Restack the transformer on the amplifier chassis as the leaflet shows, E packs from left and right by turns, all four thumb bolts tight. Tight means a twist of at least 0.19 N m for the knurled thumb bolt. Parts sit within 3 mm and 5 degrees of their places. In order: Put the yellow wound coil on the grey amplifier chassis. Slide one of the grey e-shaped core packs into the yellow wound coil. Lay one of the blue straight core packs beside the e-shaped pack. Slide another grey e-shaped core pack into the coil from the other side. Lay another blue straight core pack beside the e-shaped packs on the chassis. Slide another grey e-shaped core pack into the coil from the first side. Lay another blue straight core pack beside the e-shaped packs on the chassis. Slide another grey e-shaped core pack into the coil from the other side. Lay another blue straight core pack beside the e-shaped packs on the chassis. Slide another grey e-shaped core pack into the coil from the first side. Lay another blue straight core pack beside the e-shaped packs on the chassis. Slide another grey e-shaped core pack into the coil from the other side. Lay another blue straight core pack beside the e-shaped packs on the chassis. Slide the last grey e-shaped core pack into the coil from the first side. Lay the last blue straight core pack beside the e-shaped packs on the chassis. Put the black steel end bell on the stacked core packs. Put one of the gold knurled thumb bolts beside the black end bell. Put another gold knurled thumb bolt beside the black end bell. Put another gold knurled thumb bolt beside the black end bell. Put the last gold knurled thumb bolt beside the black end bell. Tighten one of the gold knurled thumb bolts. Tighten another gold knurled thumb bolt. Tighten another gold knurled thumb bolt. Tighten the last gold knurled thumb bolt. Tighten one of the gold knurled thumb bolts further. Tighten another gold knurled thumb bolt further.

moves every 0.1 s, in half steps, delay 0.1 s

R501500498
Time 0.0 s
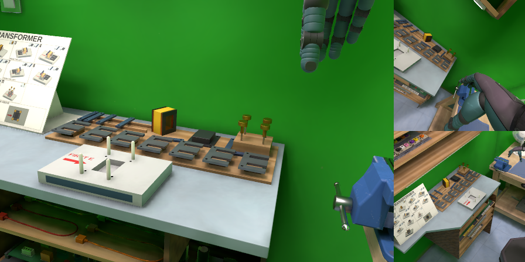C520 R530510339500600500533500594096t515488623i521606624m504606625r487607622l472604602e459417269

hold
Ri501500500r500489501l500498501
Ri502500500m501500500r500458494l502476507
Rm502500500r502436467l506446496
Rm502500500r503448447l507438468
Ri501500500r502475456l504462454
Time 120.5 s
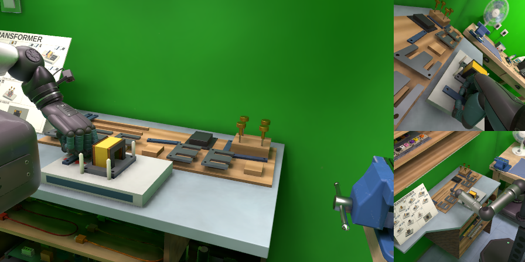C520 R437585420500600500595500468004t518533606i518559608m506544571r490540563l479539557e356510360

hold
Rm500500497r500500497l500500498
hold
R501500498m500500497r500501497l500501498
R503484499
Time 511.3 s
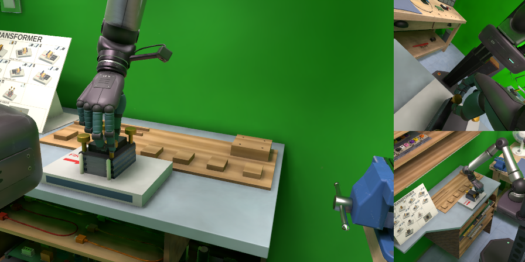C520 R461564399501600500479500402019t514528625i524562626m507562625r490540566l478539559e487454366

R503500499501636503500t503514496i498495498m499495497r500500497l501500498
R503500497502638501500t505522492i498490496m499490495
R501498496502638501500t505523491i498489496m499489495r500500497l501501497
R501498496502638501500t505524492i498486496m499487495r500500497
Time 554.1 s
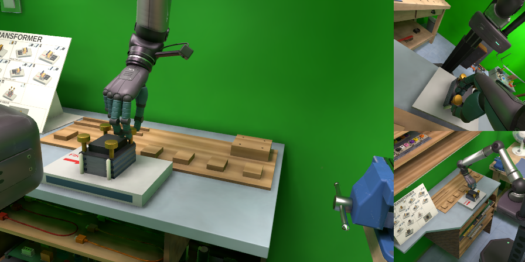C520 R467564418500600501471501404030t515524624i524570625m507570625r490540566l479539559e486462373

R498500499500434500500
hold
hold
hold
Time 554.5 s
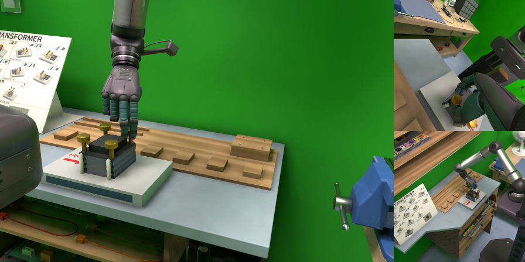C520 R467564418500600501509501400030t515524624i524570625m507570625r490540566l479539559e481460377

hold
hold
R501498498500528500500t500505500i500494500m500495500
R501498498500560500500t500511500i500488500m500489500
R503498499500596500500t500511500i500488500m500489500
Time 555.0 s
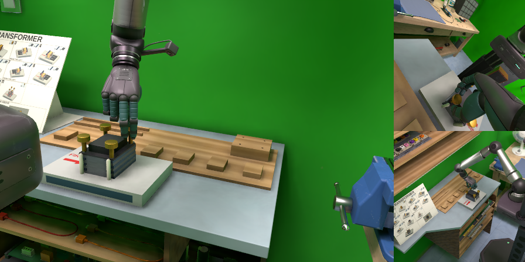C520 R467564418500600501505501400029t515525624i524569626m507569625r490540566l479539559e481461377

R503500499502618501500t500501500i500500499m500501500
R503500499502630501500t503509497i499498498m499499498r500500498l500501499
R503500499501636503500t504518493i498494496m499494496r500500497l500500497
R501498496501638503500t505521492i498490496m499491495
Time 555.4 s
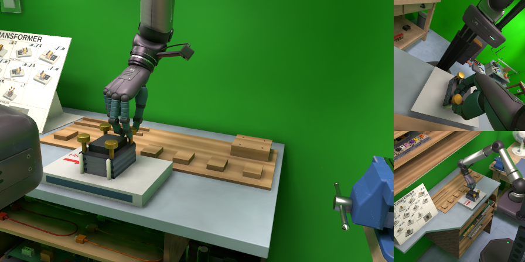C520 R467564418501600501443501418020t513529624i524563625m507564625r490540566l479539559e487461371

R501498496501638503500r500500497l501500497
R499496496501638503500t504521493i498487496m500489496r500500497
R499496496501638503500m500490497l501501498
R499496496501638503500r500500497l500500498
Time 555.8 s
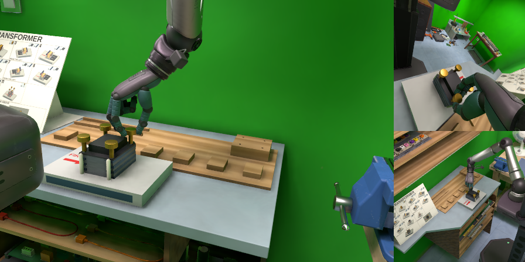C520 R467564418501600501401501488017t514531623i524563625m506563624r490540562l479539556e494455357

R499496496501638503500
R497496495502638501500t504522492r500501497l500500498
R497498497502636501500
R497498497500636500500
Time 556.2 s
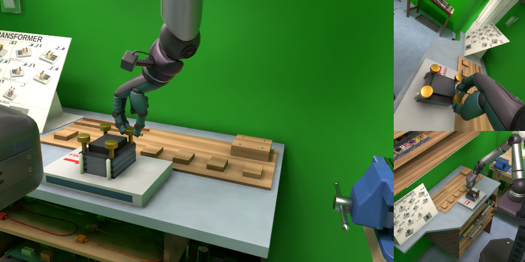C520 R467564418500600501426500567017t514531624i524563625m506562625r491540559l479539553e494446344

R497498497500636500500r499501498l500501499e494488487
R497498497500638500500
R497498497500638500500
R497498497500638500500
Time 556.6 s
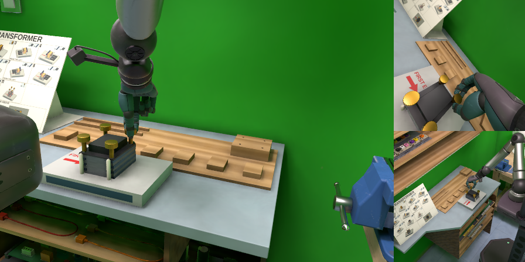C520 R467564418499600500501500600017t514530624i524562625m506562625r490541557l479540552e493443341

R497498497501636498500r500502499l500501499e468518595
R497498497501636498500
R496498499499636497500e464536602
R496498499498638499500
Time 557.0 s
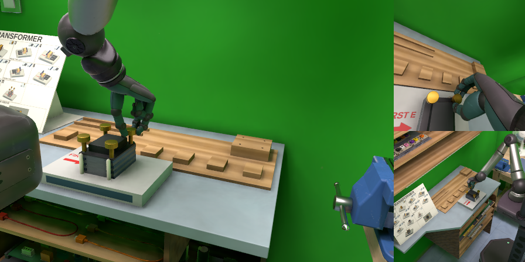C520 R467564418499600501575500566017t514530624i524562625m506562625r490543556l478541551e489446355

R498498499498638499500
R498496499500636500500e478550571
R498496499500636500500
R498498499500636500500
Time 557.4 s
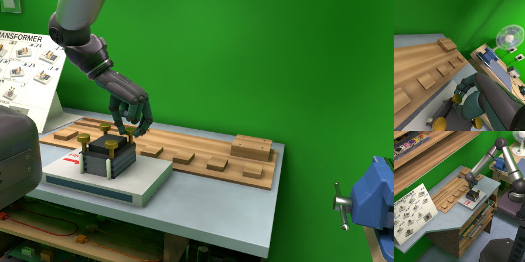C520 R467564418500600501599500487016t514531624i524562625m506562625r490543556l478541551e483454370

R500498500497638501500
R500498500499638502500
R500498500499636502500
R501498498499636502500
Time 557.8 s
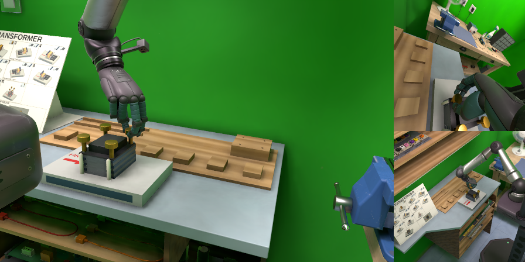C520 R467564418500600501556501417016t514531624i524562625m506562625r490543556l478541551e484462376

R501498498499634502500
R501498496499624502500e544522468
R501498496499604502500
R501498496499566502500
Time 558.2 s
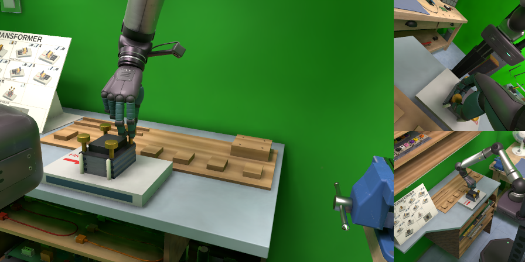C520 R467564418501600501478501403017t514531624i524562625m506562625r490543556l478541551e490467373

R499496496502532501500
hold
hold
hold
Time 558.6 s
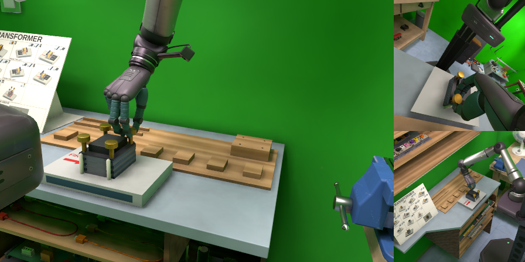C520 R467564418500600501450501414017t514531624i524562625m506562625r490543556l478541551e493468370

R499498496500470500500t504518494i498491497m500493497
R499498497500438500500t501506498i499497499m500498499
R499498497500402500500t500499500i500501500m500501500
R500498500501380498500t499497500i500503500m500504500
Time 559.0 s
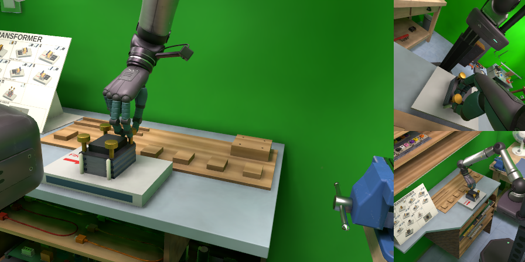C520 R467564418500600501463501407017t515530624i524562625m506562625r490543556l478541551e492468371

R500498500499368497500t499496500i500505500m500505500
R498498499499364497500t500495500i500506500m500506500r500498504l500499504
R499498497499364497500t500497500i500504500r500499504l500499503
R499498497501364498500t501499500r500498507l501498506
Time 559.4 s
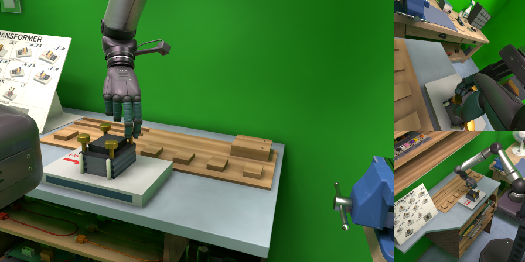C520 R467564418500600501538501407027t514526624i524567625m506567625r490543556l478541551e485464376

R499498497501364498500r500500504l500500503e494456473
R499498497501364498500r500500504l500500503
R499498496501364498500r500500502l500500502
R499498496501364498500r500500502e519452437
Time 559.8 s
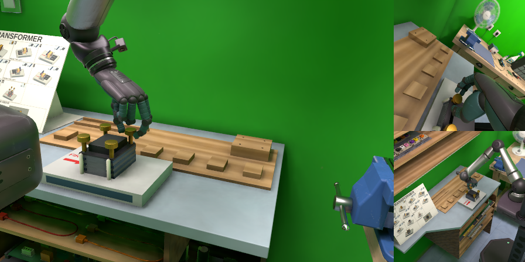C520 R467564418500600501594500467030t515524624i524569625m506570625r490541563l478540557e483457372

R499498496501364498500
R499498496501364498500r500499501l501500501e536460413
R499498496500364500500r500499501
R502498494500364500500e541474396
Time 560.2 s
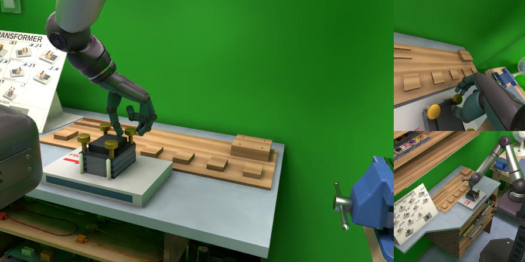C520 R466564418500600501587499549030t515524624i524569625m506570625r490541565l478540558e487448360

R504498495500364500500r500500501l500499501
R503498497502364501500
R503498497502364501500
R503498497502364501500
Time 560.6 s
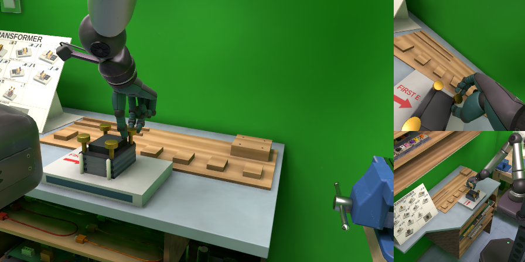C520 R466564418500600500521500598030t515524624i524569625m506570625r490540566l479539560e492443343

R505498497502366501500
R506498500500366500500e508522528
R506498500500366500500
R506498502500364500500
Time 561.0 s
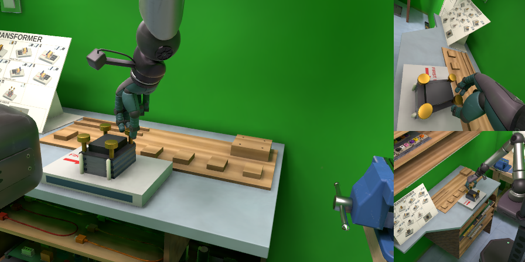C520 R466564417501600501441500581030t515524624i524569625m506570625r490540566l478539560e494444342

R504498501500364500500e507554574
R504500501498364499500
R501500503498364499500
R501500503498366499500
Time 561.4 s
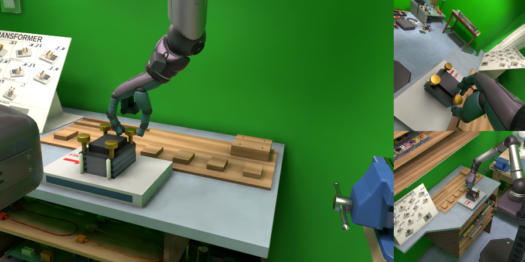C520 R467564417500600502400500508030t515524624i524569625m506570625r490540566l478539560e495452353

R501498504499366497500
R499498504499366497500
R497498503499364497500
R497498503499366497500
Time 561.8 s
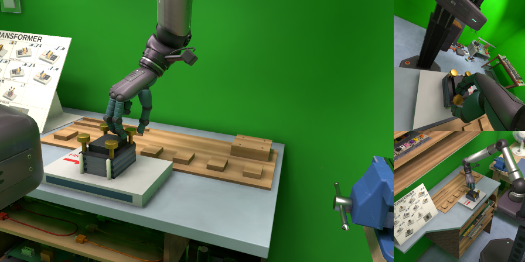C520 R467564418500600501427501431030t515524624i524569625m506570625r490540566l478539560e490460368

R497498503499378497500
R497498501498398499500
R498498499500434500500
hold
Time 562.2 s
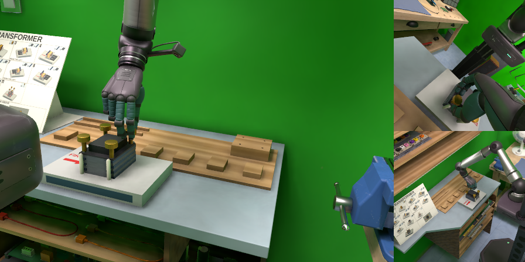C520 R467564418500600501495501400030t515524624i524569625m506570625r490540566l478539560e482461376

hold
hold
hold
hold
hold
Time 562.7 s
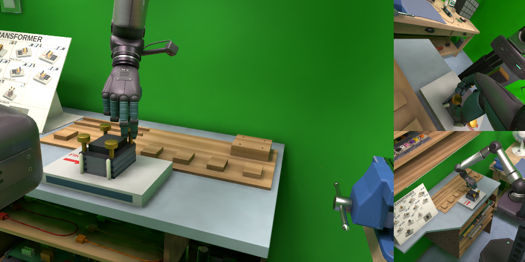C520 R467564418500600501509501400030t515524624i524569625m506570625r490540566l478539560e480460377

R501500498
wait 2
R501500498500528500500t500511500i500489500m500489500
R501500498500558500500
R503500499500594500500t500510500i500489500m500489500
R503500499500618500500t501503498i499501499m500501499r500500499
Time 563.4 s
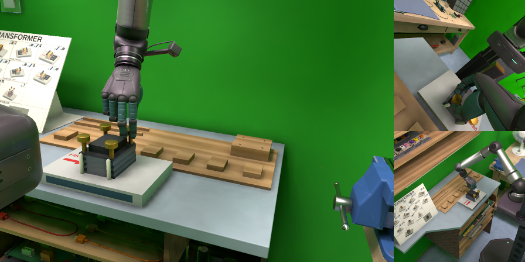C520 R467564418500600501494501400019t514529625i524563626m506563626r490540566l478539560e481461377

R503500499501632503500t503513495i498498497m500497496r500500497l501501498
R503500499501638503500t505522491i497493496m499493494
R501498496501638503500t505521493i498491497m499491496r500500497l501501497
R499496496501638503500t504520493i498489497m500490496r500500497l501500497
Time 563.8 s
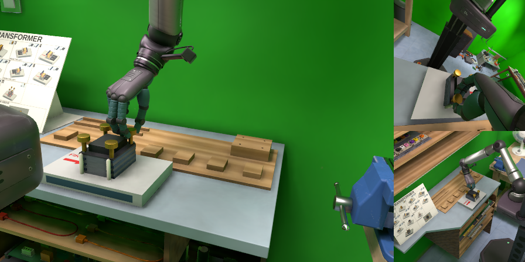C520 R467565418501600501427501432017t514531623i524564624m506564624r490541564l479539558e489460369

R499496496501638503500
R499496496501638503500r500500497l500500498
R499496496501638503500r500500497l500500498
R499496496501638503500
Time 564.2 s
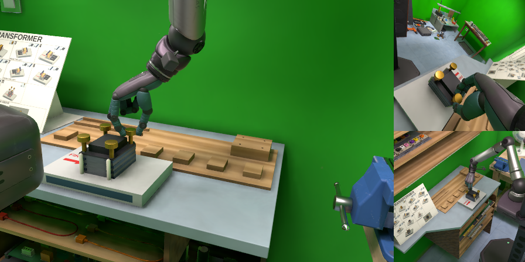C520 R467564418500600501400500509017t514531623i523563625m506563624r490540561l479539555e495453354

R499498496502638501500r500501497l500501498
R499498497500638500500
R499496497500638500500
R499498497500638500500m499491497r499501499l500501498e499492483
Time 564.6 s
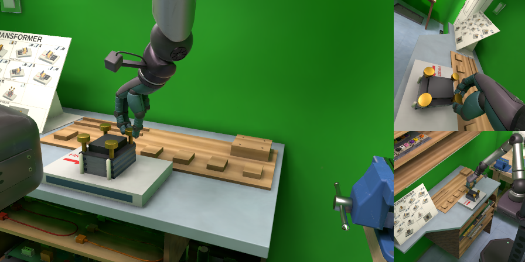C520 R467564418500600501441500581017t514531623i523563625m506563624r490541558l479540553e494445342

R497498497502636501500
R497498497500636500500
R499498497500636500500t504521493r500501499
R499498497501638498500e468518597
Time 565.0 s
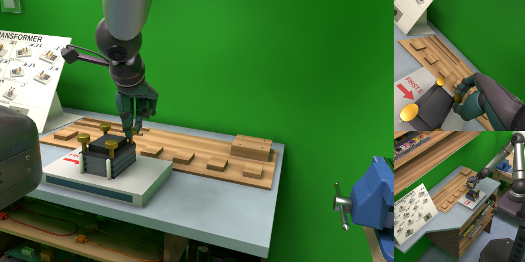C520 R467565418499600501522500598017t514531623i523563625m506563624r490542557l478541551e494445342

R499498497501638498500
R498498499499638497500
R498498499498636499500e466542596
R498498499498636499500
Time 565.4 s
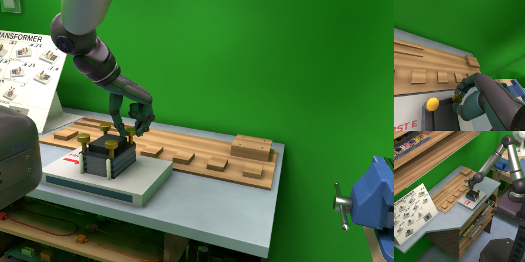C520 R467565418499600501588500548017t515531624i523563625m506562624r490543556l478541551e488449359

R498498499500636500500
R500498500500638500500
R500498500499638502500e495554545
R500498500499638502500
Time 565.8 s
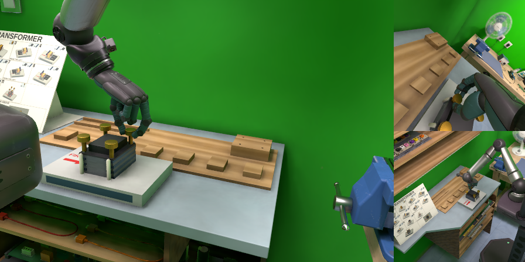C520 R467565418500600501594500467017t514531624i523563625m506562624r490543556l478541551e484457372

R501498498499636502500
R503498499499636502500
R503498499499636502500
R503498499499634502500
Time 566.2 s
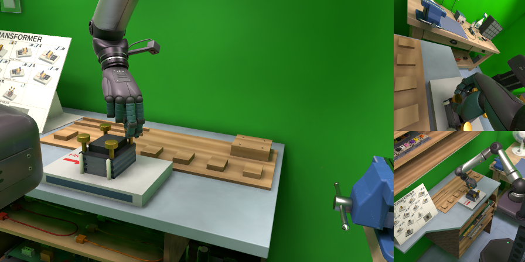C520 R467565418500600501537501407017t514531624i523563625m506562624r490543556l478541551e486465376

R501498496499622502500
R501498496500604500500
R499498496502566501500
R499498496502532501500
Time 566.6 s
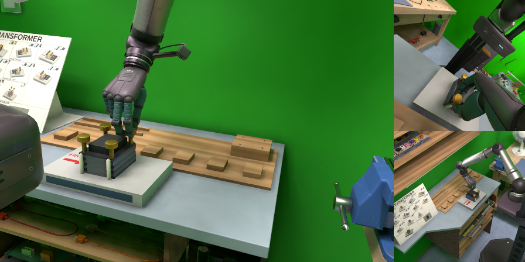C520 R467565418500600500463500407017t513531623i523562625m506563625r490543556l478541551e492469371

hold
hold
hold
Rt504511497i499496499m500495498
Rt499500500i500499500m500499500
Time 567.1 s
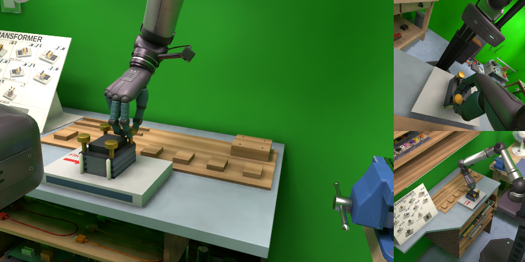C520 R467565418500600501450501414017t511531623i523562625m506563625r490543556l478541551e494469369

Rt500498500i500502500m500502500
Rt500496500i500504500m500504500
Rt502495500i500508500m500507500r500499502l500499501
R500498500500500500500t504494500r500497503l501498505
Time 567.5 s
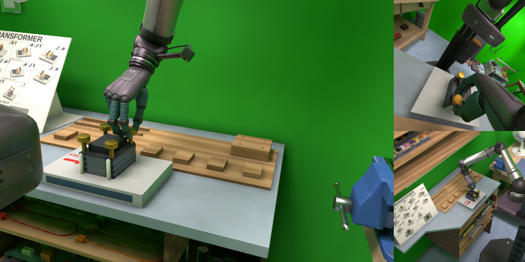C520 R467564418500600501450501413023t511527624i523565625m506565625r490543556l478541551e494468369

Rt503497500r500498506l500499504
Rr500499504l500499503
R499486497r500500503l500499504
R499464496r500500502l501499504
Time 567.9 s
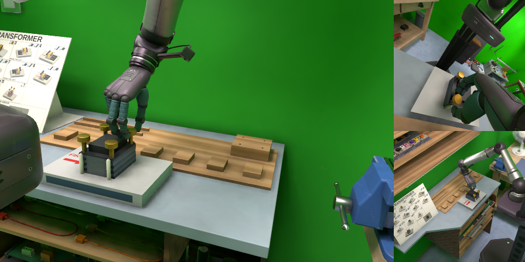C520 R467564418500600501450500413033t514523624i524570625m506570625r490540561l478540555e494469369

R497454495500478500500t501500500m501501500r500500502l501500504
R494464492500442500500r500500502
R488480492500406500500r500500502e470490526
R484492490501384498500r500500502
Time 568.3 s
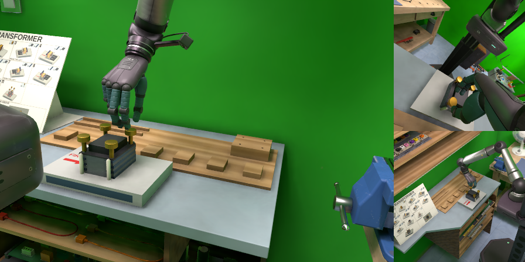C520 R466558417500600501469501405033t515523624i524570625m507571625r490540564l479539559e492465369

R484496490501374498500
R485498489501370498500
R487498489499368497500
R487498489499368497500
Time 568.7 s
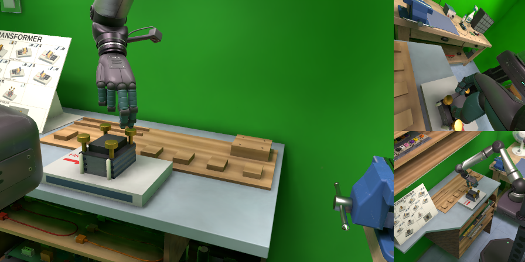C520 R464557416500600501544501410033t515523624i524570625m507571625r490540566l479539560e486461373

R485498489499368497500e489462482
R485498489501370498500
R485498489501370498500
R487498489501370498500
